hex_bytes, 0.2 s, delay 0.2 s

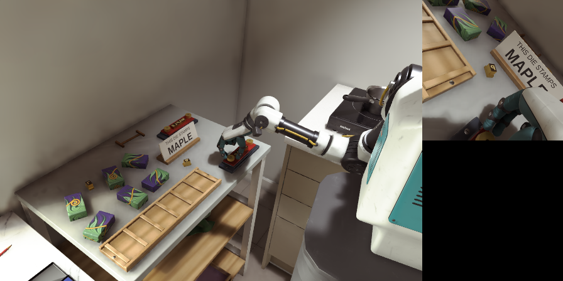R 104 742 962, 3 100 -1, -97 3 23, 29, tips 15 25 125, 24 68 126, 7 69 125, -10 40 66, -21 39 60. Base. Camera 1654, 2 58 82, 100 -4 0

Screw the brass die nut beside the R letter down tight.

8007FD80A8127DB357B37800800800800800800800800800800800800800800800800800800
